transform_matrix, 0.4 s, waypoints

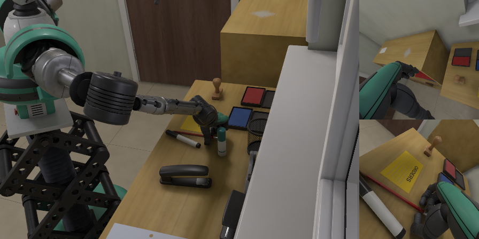R 459 -309 -5, 1 -1 -100, 72 70 0, 9, tips 17 30 106, 18 63 107, 7 44 74, -10 40 66, -21 40 60. L 499 -14 375, 0 0 -100, -100 0 0, 96, tips 15 12 123, 21 -106 124, 4 -106 125, -13 -107 122, -28 -104 102. Camera 36 -1143 775, 29 75 -59, 90 -42 -9
right matrix: -0.699 0.715 0.012 0.459 0.715 0.699 -0.006 -0.309 -0.013 0.004 -1.000 -0.005; gripper: 0.009; thumb: 0.017 0.030 0.106; index: 0.018 0.063 0.107; middle: 0.007 0.044 0.074; ring: -0.010 0.040 0.066; little: -0.021 0.040 0.060
left matrix: 0.001 -1.000 -0.002 0.499 -1.000 -0.001 0.000 -0.014 0.000 0.002 -1.000 0.375; gripper: 0.096; thumb: 0.015 0.012 0.123; index: 0.021 -0.106 0.124; middle: 0.004 -0.106 0.125; ring: -0.013 -0.107 0.122; little: -0.028 -0.104 0.102

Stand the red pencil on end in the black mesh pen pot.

right matrix: -0.699 0.715 0.008 0.458 0.715 0.699 -0.008 -0.310 -0.011 0.000 -1.000 -0.005; thumb: 0.017 0.031 0.106; little: -0.021 0.039 0.060
left matrix: 0.001 -1.000 -0.003 0.499 -1.000 -0.001 0.000 -0.015 0.000 0.003 -1.000 0.374
